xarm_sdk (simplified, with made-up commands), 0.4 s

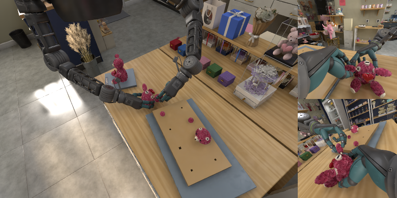R 365 211 37, -45 68 -58, 83 55 0, 75, tips 15 1 124, 24 90 126, 6 93 125, -10 43 55. L 398 282 86, -21 -53 -82, -84 53 -12, 16, tips 16 -33 126, 24 -67 125, 4 -60 122, -10 -40 66. Base. Camera 929 211 729, -63 1 -78, 13 99 -9
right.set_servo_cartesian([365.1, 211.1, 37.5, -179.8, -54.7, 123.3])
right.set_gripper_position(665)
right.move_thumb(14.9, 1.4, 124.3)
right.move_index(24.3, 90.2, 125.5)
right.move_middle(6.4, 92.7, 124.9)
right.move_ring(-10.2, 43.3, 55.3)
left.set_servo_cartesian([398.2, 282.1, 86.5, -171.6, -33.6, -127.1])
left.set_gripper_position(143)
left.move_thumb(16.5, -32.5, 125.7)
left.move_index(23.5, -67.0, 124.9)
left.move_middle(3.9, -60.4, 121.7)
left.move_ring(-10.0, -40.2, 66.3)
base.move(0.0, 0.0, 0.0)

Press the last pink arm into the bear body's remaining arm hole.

right.set_servo_cartesian([363.5, 209.7, 33.1, -179.6, -54.5, 123.1])
right.set_gripper_position(534)
right.move_thumb(15.5, 58.4, 110.3)
right.move_index(21.3, 61.2, 122.5)
right.move_middle(6.8, 64.6, 119.9)
right.move_ring(-10.2, 42.8, 55.7)
left.set_servo_cartesian([392.1, 271.1, 80.9, -171.6, -33.6, -127.0])
left.set_gripper_position(12)
left.move_thumb(21.1, -70.9, 108.1)
left.move_index(21.0, -48.5, 118.4)
left.move_middle(4.9, -45.7, 113.3)
left.move_ring(-10.0, -40.2, 66.6)
base.move(-0.1, 0.0, 0.0)
